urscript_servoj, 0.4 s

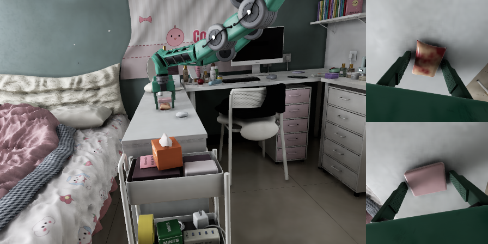R joints 23 -16 55 55 141 116 28, 425 -417 754, 0 0 -100, -100 1 0, 103. L joints -47 39 13 31 31 -100 -12, 427 -217 746, 0 0 -100, -100 0 0, 74. Torso joints 281. Base. Camera 412 1095 1033, -5 -96 -28, -99 8 -7
servoj([0.4024, -0.2838, 0.9615, 0.9685, 2.4655, 2.0283, 0.4965]) # right
rq_move(1) # right
servoj([-0.8157, 0.6870, 0.2304, 0.5353, 0.5413, -1.7537, -0.2133]) # left
rq_move(75) # left
set_torso([0.281])
set_base([0.000, 0.000, 0.0000])

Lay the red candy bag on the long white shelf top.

servoj([0.4022, -0.2959, 0.9927, 0.9794, 2.4405, 2.0730, 0.4719]) # right
rq_move(0) # right
servoj([-0.8155, 0.6543, 0.2795, 0.5628, 0.5684, -1.8129, -0.1863]) # left
rq_move(1) # left
set_base([0.000, 0.000, -0.0001])
